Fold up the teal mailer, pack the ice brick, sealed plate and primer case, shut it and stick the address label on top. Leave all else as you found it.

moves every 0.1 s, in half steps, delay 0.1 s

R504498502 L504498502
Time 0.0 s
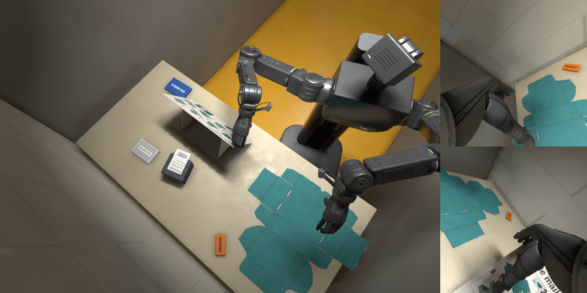C570 R510750350500600500467500406080t513490603i518589604m503590605r489590602l476588586e517738440 L571720268500600500533500594081t513510603i518411604m503410605r489410602l476412586e653674308

R504494502 L504494502
R504486502e500486500 L504486502e498488499
R502472501e500472500 L504472502e498474499
R502456501e500456500 L504458502e498458499
R504444502e499448497 L504444502e497450501
R504432502e495442496 L504432502e497446503
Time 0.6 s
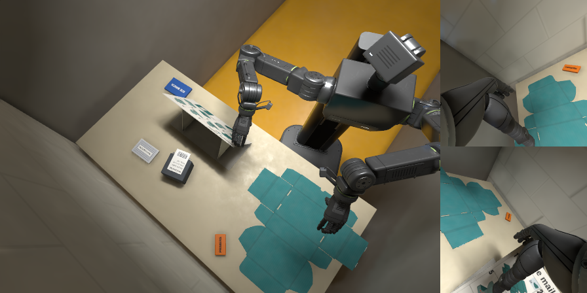C570 R510746350500600500467500406080t513490603i518589604m503590605r489590602l476588586e517734440 L571716268500600500533500594081t513510603i518411604m503410605r489410602l476412586e653670308

R504434502e495444496 L502434501e497446503
R502440501e497446497 L502440501e497448501
R502444501e498446499 L504446502e498448499
R502446501e500446500 L504446502e498448499
R504444502e500446500 L504444502e498448499
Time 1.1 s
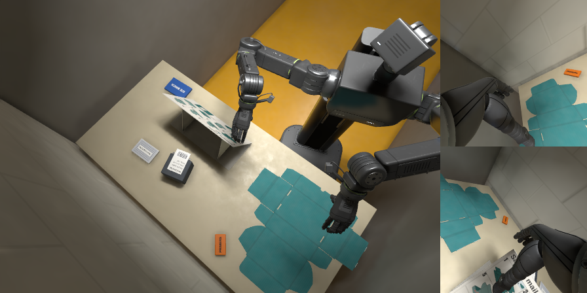C570 R510733350500600500467500406080t513490603i518589604m503590605r489590602l476588586e517722439 L571703268500600500533500594081t513510603i518411604m503410605r489410602l476412586e653659308

R504444502e500446500 L504444502e497448501
R504448502e500450500 L504450502e498450499
R504448502e500450500 L504448502e498450499
R502448501e500448500 L504448502e498450499
R502446501e500448500 L504446502e497448501
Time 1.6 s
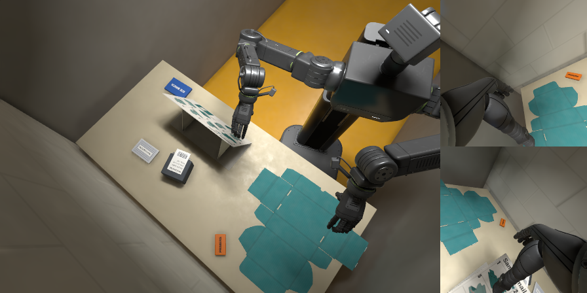C570 R510722350500600500467500406080t513490603i518589604m503590605r489590602l476588586e517711439 L571692268500600500533500594081t513510603i518411604m503410605r489410602l476412586e653648308

R504446502e500448500 L504446502e497448501
R504448502e500448500 L504448502e496448498
R504454502e505448504 L504454502e497448497
R504466502e505458504 L504468502e497460497
R504482502
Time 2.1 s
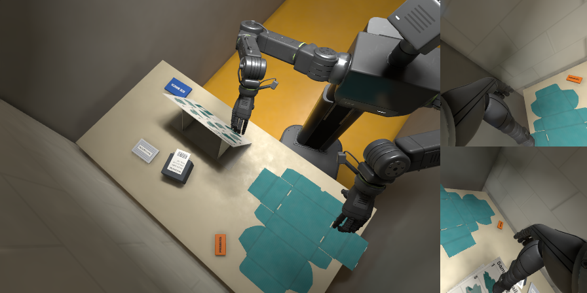C570 R510711350500600500467500406080t513490603i518589604m503590605r489590602l476588586e517700440 L571681268500600500533500594081t513510603i518411604m503410605r489410602l476412586e653636308

hold
hold
hold
B504501501
B515502502
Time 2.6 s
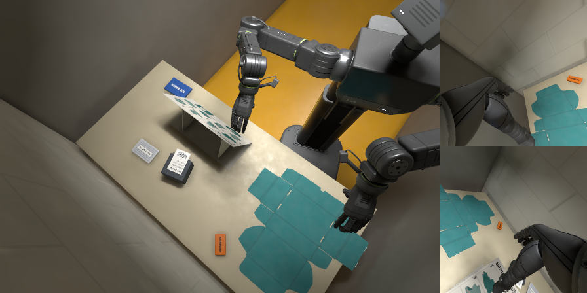C570 R510709350500600500467500406080t513490603i518589604m503590605r489590602l476588586e517697440 L571680268500600500533500594081t513510603i518411604m503410605r489410602l476412586e653633308

B528503504
B534504505
B531504504
B520502503
hold
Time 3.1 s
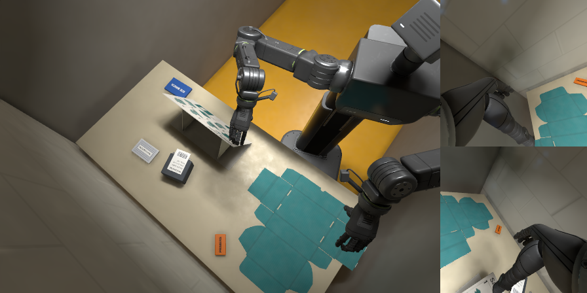C570 R507709336500600501468501405080t513490603i518589604m503590605r489590602l476588586e514697426 L569680253500600500532499595081t513510603i518411604m503410605r489410602l476412586e652633295

hold
hold
hold
hold
hold
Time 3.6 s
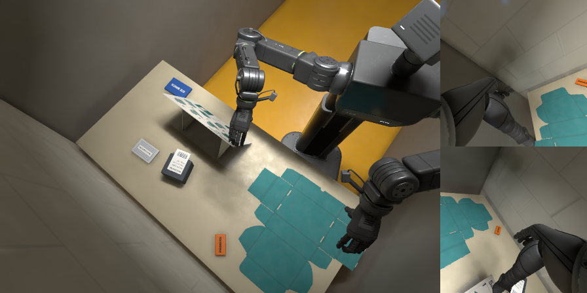C570 R508708337500600499468500405080t513490603i518589604m503590605r489590602l476588586e514697425 L570678255500600499532501595081t513510603i518411604m503410605r489410602l476412586e651633294

hold
hold
hold
hold
hold
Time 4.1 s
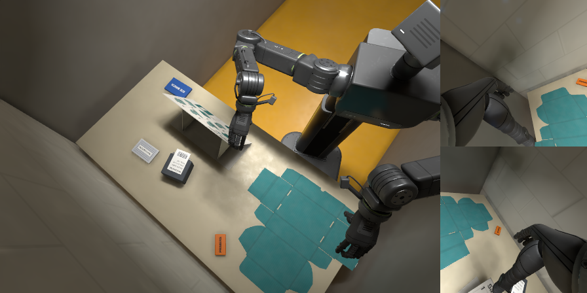C570 R507709335500600500468500405080t513490603i518589604m503590605r489590602l476588586e514697425 L569679253500600500532500595081t513510603i518411604m503410605r489410602l476412586e651633294

L502500496
L503500499
L501504507504500502500
L494518517513500506500
L481540531526500515500
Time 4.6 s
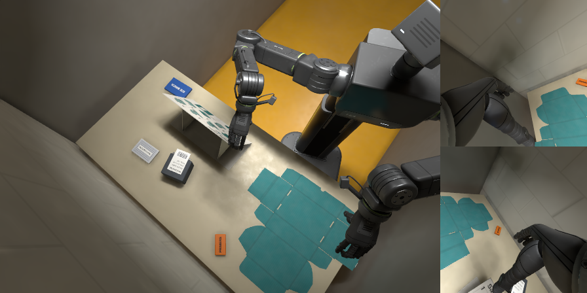C570 R507709334500600500468500405080t513490603i518589604m503590605r489590602l476588586e513697424 L569680253500600501532499595081t513510603i518411604m503410605r489410602l476412586e651633294

L467564546544498524500e493538468
L452582563563494530500e491552458
L442590583582488537500e491570449
L433588601602482542500e493588441
L429578615618472546500e496608436
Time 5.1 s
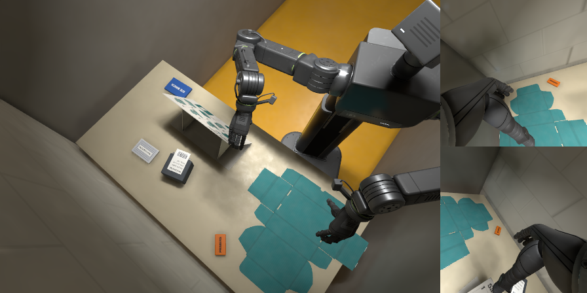C570 R507709334500600500468500405080t513490603i518589604m503590605r489590602l476588586e513697424 L561693264484593533531473591081t513510603i518411604m503410605r489410602l476412586e650641287

L426560616635462547500e497626437
L427540605650448544500e505644440
L431520578667438536500e509662449
L441510540680428527500e513674460
L452514493693422515500e523690476
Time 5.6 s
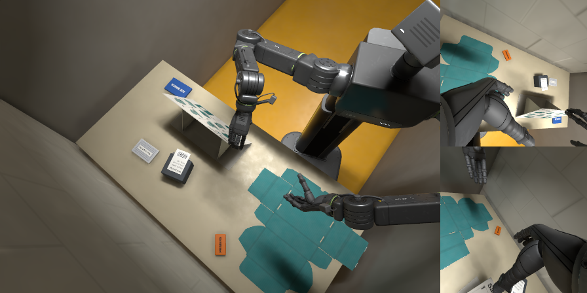C570 R507709335500600500468500405080t513490603i518589604m503590605r489590602l476588586e513697424 L543703288444518581529413540081t513510603i518411604m503410605r489410602l476412586e650667275

L468538447703418502500e528698493
L486578404711414491500e538702514
L507632370719408479500e543700534
L533690349719398466500e553686552
L560728358701396451500
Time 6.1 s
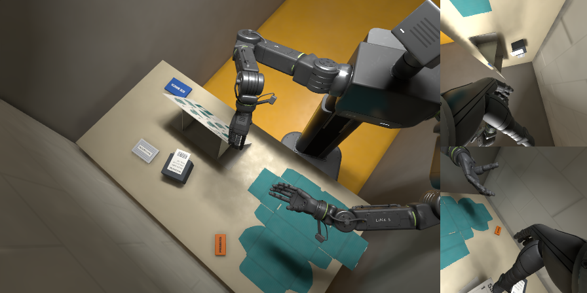C570 R507709335500600500468500405080t513490603i518589604m503590605r489590602l476588586e513697424 L535711274414449493541439432081t513510603i518411604m503410605r489410602l476412586e656706273

L582738391673406437500e544620557
L597722438643424429500e535586548
L605694484620444427500e527564540
L609662522606462427500e522548533
L609632550596476431500e520538527
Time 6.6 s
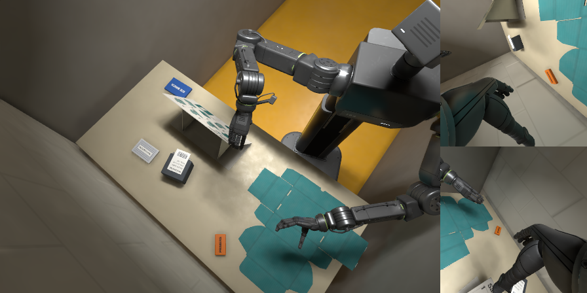C570 R507709335500600500468500405080t513490603i518589604m503590605r489590602l476588586e513697424 L551759250445543429580502439081t513510603i518411604m503410605r489410602l476412586e665731283

L607604569589486436500e517530524
L600578582580494445500e515526520
L592552585572502452500e513522519
L582532579563506462500e510518516
L569518569553508468500e507514512
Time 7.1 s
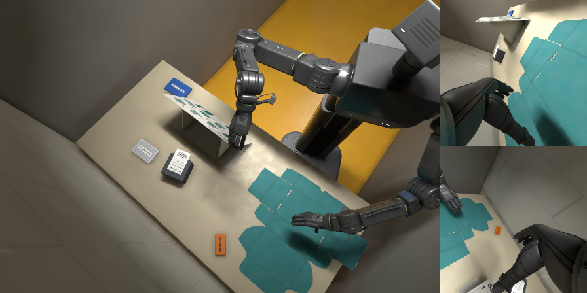C570 R507709335500600500468500405080t513490603i518589604m503590605r489590602l476588586e513697424 L573783265483594470586499449081t513510603i518411604m503410605r489410602l476412586e669738289

L555508556541508475500e504512511
L540502541531508482500
L525500526
L514498513510502494500
hold
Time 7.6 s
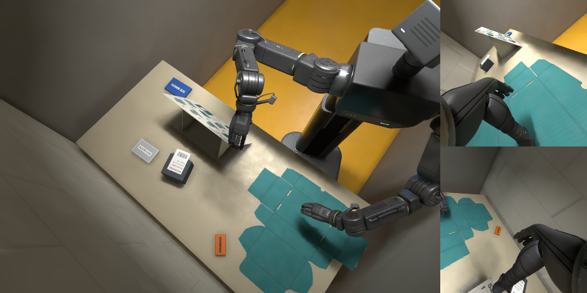C570 R507709335500600500468500405080t513490603i518589604m503590605r489590602l476588586e513697424 L585786277499600498583500445081t513510603i518411604m503410605r489410602l476412586e671741291

L504498502
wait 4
L504498502
hold
L505498503
hold
hold
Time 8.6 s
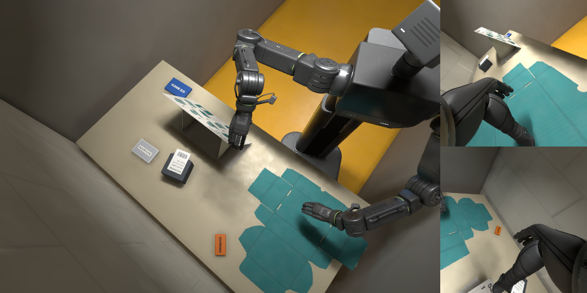C570 R507709335500600500468500405080t513490603i518589604m503590605r489590602l476588586e513697424 L586786277500600500583500445081t513510603i518411604m503410605r489410602l476412586e671741291

hold
R521526499503484504500t500503501i500497501m500497500r500497500l500498501e501514498 L501524503e497496496
R540552495506470505500t500509501i500491501m500491500r500491500l500494503e503520499 L502552501e494500499
R555574491510458507500t500512501i500488501m500488500r500488500l500492504e504530497 L502574501e488506506
R558578490510454507500t500511500i500488500m500488500r500488500e503524499 L504580502
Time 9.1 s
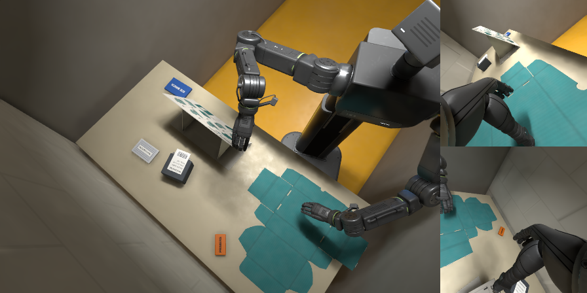C570 R511714334498600502478502402075t513495605i518583606m503584605r490584602l476584588e514699424 L586791277500600500583500444081t513510603i518411604m503410605r489410602l476412586e671740291

R561582489508452506500t500511500i500490500m500488500r500488500l500494503e503526495 L504580502
R564588491505452503500t500505500i500501500m500496500r500494500l500493502e505526498 L504574502
R567594490502452496500t500513500i500494500m500496500r500494500l500491502e509538495 L504552502
R571602490500452491500t500502500i500498500m500498500r500498500l500496501e511546496
R574606489497456488500t500503500m500495500r500497500l500496500e513550495 L502506501
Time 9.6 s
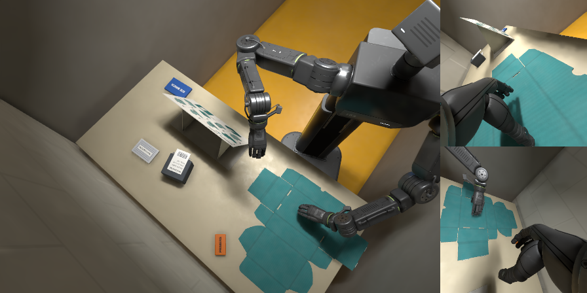C570 R523733332494600506513507401049t513510605i518572606m503572605r490571602l477572592e515704424 L586806277500600500583500445081t513510603i518411604m503410605r489410602l476412586e667743294

R576608490494460486500t500502500i500499500m500499500r500498500e519554493
R576610490491464482500t501519497i500491499m500496499e518546495
R577612488489466481500t500500499i500498500m500498500e511534492
R579614489490466484500t500496500i500499500
R579614489490466489500
